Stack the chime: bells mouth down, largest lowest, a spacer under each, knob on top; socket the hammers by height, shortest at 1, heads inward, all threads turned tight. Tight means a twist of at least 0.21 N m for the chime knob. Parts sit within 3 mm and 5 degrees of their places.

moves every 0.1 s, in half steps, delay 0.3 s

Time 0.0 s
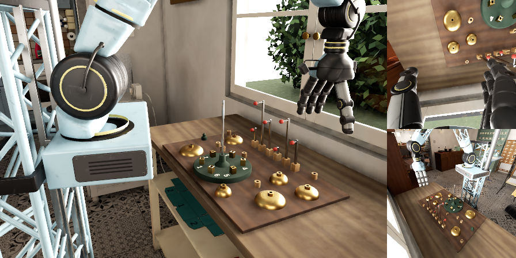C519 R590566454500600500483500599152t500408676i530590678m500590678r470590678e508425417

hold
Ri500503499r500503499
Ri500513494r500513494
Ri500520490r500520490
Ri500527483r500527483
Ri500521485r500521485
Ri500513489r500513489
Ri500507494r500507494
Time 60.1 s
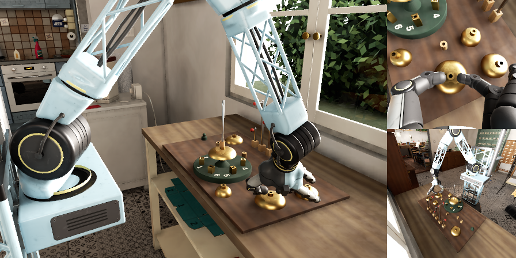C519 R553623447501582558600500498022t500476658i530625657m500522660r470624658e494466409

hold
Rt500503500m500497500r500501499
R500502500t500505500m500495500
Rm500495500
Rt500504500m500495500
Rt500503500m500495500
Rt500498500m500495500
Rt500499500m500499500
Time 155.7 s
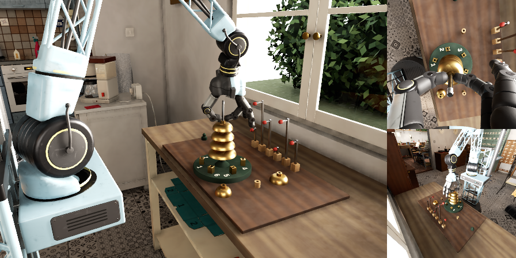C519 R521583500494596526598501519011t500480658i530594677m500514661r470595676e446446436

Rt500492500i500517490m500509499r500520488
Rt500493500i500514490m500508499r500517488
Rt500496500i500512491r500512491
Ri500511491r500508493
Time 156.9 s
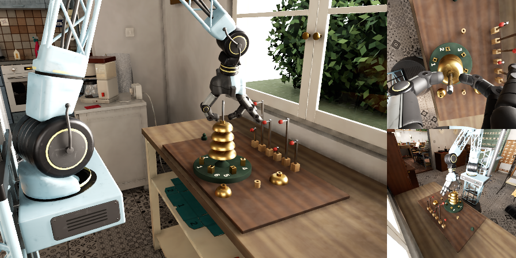C519 R521582500494596526598501519031t500471658i530624657m500526660r470620661e446446436

R487520591490520496500r500505496
R488530598490524496500e517522559
R492546594493526496500r500503497e531528558
R502564583497526494500e538532559
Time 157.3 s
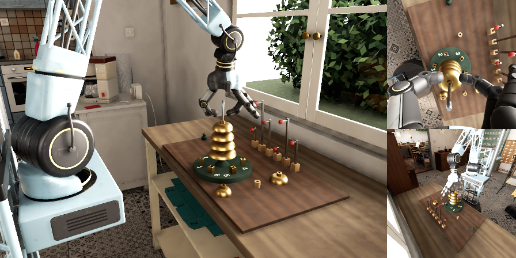C519 R520582512499598521600500507031t500471658i530624657m500526660r470622660e445447442

R510580569503526494500e542536558
R517590559507526495500e543540559
R523598551510526495500e541544562
R524594544511524494500e536544561
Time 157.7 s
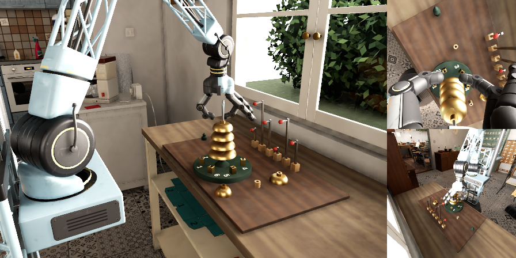C519 R520593529505599516599497489031t500471658i530624657m500526660r470625657e452453454

R521582536511522494500
R519564526508516494500
R512540517506510497500
R506522508503506497500
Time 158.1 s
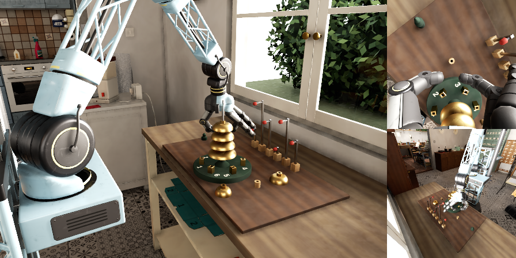C519 R524612539511597521596495472031t500471658i530624657m500526660r470625657e459463467

R504508501
R501504501
hold
R501500499
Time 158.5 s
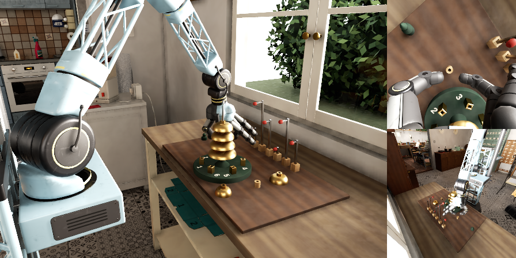C519 R526618541514597522594494467031t500471658i530624657m500526660r470625657e461466471

hold
hold
R500500500
hold
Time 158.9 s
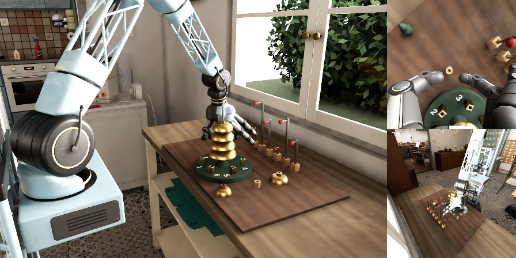C519 R526618541514597522594494467031t500471658i530624657m500526660r470625657e461466471

hold
R500508500
R500518503
R499532504
R500540506
R500540506
R502534504
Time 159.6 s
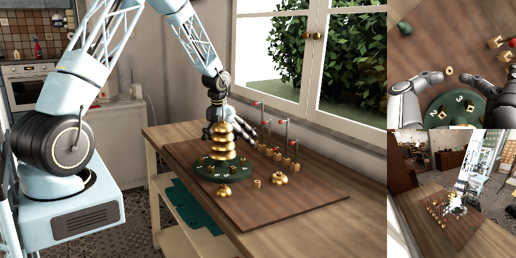C519 R526620542514597522594494467031t500471658i530624657m500526660r470625657e463468473

R500520503503500500500
R499510501
R500504500
hold
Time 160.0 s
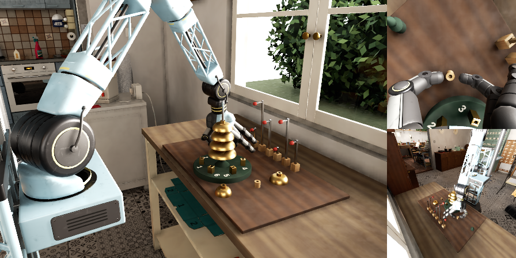C519 R527628543514597522594494467031t500471658i530624657m500526660r470625657e466471476

hold
hold
hold
R501502501t500501500m500499500
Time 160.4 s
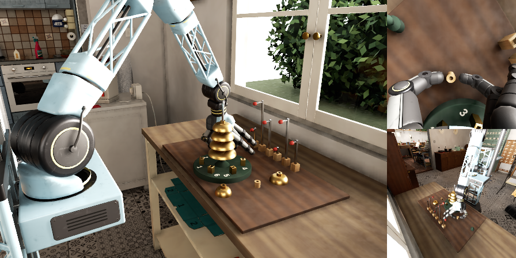C519 R526629543514596523594495467031t500471658i530624657m500526660r470625657e467472475

Rt500505500m500496500
R501502499m500495500
Rt500505500m500495500
Rm500495500
Rt500503500m500495500
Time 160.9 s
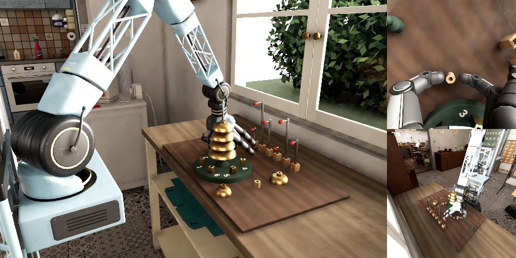C519 R527629543514596523594495467025t500474658i530624657m500523660r470625657e467472476

Rt500503499m500495500
Rt500504499m500495500
Rt500501498m500497498r500499501
R500498500t500506496i500495504m500490494r500494505
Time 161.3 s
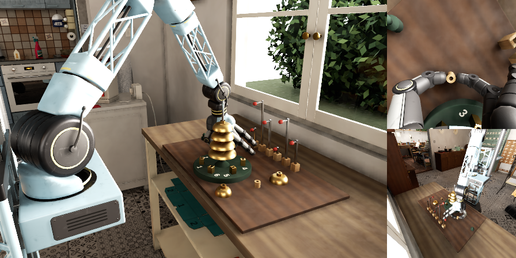C519 R527629543514596523594495467016t500478658i530624657m500517660r470625657e467472475

R500496500t500510494i500493506m500483489r500493506
R500484497t500511494i500492506m500482489r500492506
R498468493t500512494i500492506m500481490r500492506
R492448485500498500500i500492506r500492506
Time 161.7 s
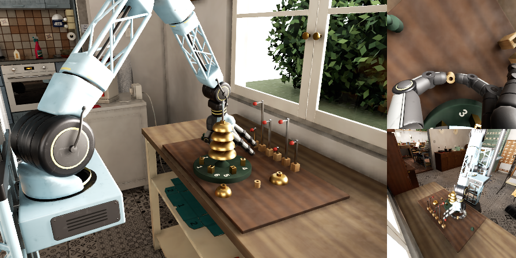C519 R527629543514596523594495467013t500479657i530621660m500515659r470620661e467472475

R485430475497494500500i500492505r500492505
R480414465497492500500i500492505r500492505
R477404460497488500500i500492505r500492505
R477402457496486502500i500492505r500492505
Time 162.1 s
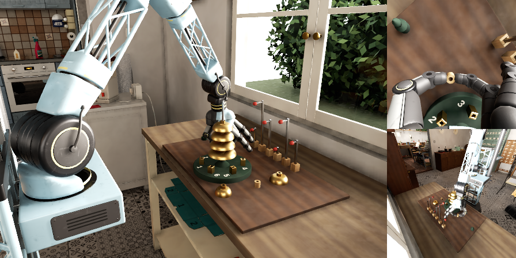C519 R525620540513596523595494469012t500479657i530611667m500515659r470611668e462466470

R480400454496482502500i500492504r500492505
R484398453496478502500i500491504r500493503
R488396451496476502500
R494396451496472502500
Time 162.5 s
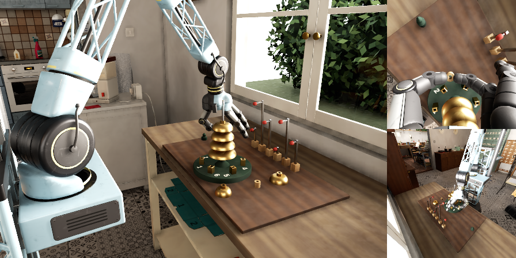C519 R521600532511597523597494478011t500479658i530601673m500514659r470601674e453455456

R499398450499470501500t500512493m500483490r500498501
R508400447501468501500
R512404449503468503500
R512418457503472503500
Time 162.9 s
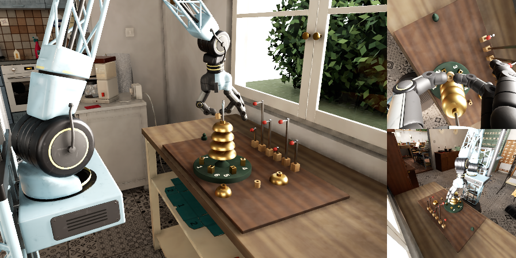C519 R519580522507597523600494496011t500479658i530595676m500514659r470596675e445447440

R510442468501480501500
R506464481501488501500
R502482491500492500500
R501492496
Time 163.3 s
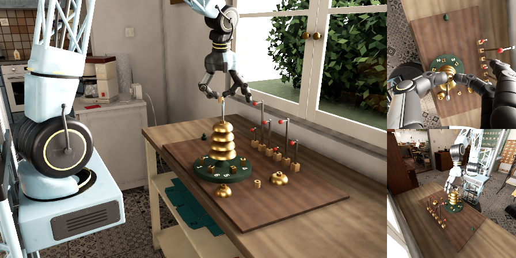C519 R521563513502596526599494515011t500479658i530595676m500514659r470595676e441443429

R500498497
hold
hold
hold
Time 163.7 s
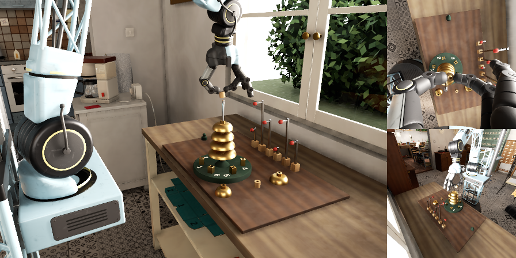C519 R521561512501596526598494518011t500479658i530595676m500514659r470595676e440443428

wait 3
R501498493
R501498482
R500500465
R500500456
R501502457
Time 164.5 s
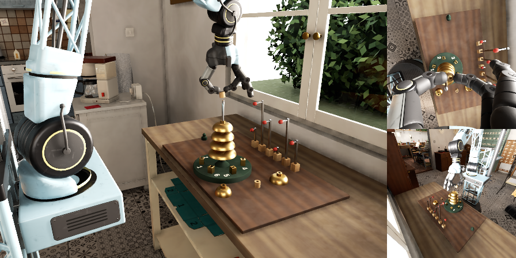C519 R521560511501596526598494518011t500479658i530595676m500514659r470595676e439443427

R501508466
R499512480
R501516487499500501500
R500520494
